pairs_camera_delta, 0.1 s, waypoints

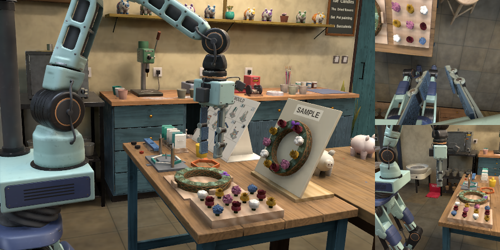R 63 61 1045, -4 98 21, 67 18 -72, 41. Base. Camera 551, 3 -98 -21

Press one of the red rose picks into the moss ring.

position x=+59 y=+23 z=+81 rotation rx=+0.6 ry=-8.5 rz=-2.2 grip=+1 | base forward=+0 left=+0 turn_left=+0.0
